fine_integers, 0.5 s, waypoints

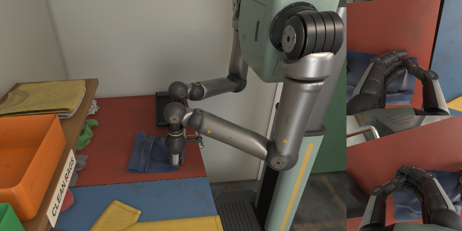R 373 -50 818, 1 3 -100, 14 99 3, 0, tips 0 -4 141, 23 1 143, 0 10 146, -23 2 143. L 396 97 817, 0 -3 -100, 13 99 -3, 0, tips 0 5 141, 23 -3 143, 0 -11 146, -23 -4 144. Base. Camera 444 830 1511, -5 -84 -54, -100 7 -3
37326,-5021,81753,2231,31265,426,0,0,-446,14096,2303,56,14348,0,1048,14613,-2303,158,14282,39554,9749,81673,2058,31318,-428,0,0,489,14118,2303,-311,14310,0,-1145,14565,-2303,-412,14376,0,0,0

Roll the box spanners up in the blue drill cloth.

37914,-5091,83893,2318,30891,-42,16,0,352,13793,2303,-108,14347,0,-83,14264,-2303,-82,14330,40074,9660,83650,2133,30987,-24,0,0,-310,13719,2303,-284,14311,0,-220,14250,-2303,-158,14288,9,-3,1
